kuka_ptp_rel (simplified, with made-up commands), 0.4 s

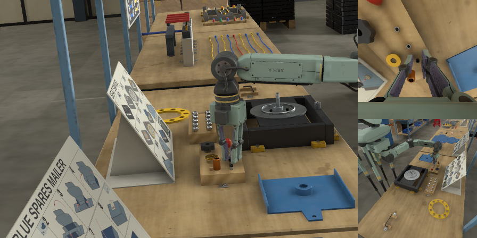R joints -74 98 86 83 83 95 111, 720 302 55, 0 0 -100, -85 53 0, 20. Torso joints 619. Base. Camera 797 1758 614, 4 -96 -29, -100 -1 -9

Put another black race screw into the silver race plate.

PTP_REL {A1 0.07, A2 0.01, A3 0.01, A4 -0.12, A5 -0.04, A6 0.05, A7 0.02}
GRIP(0.0)
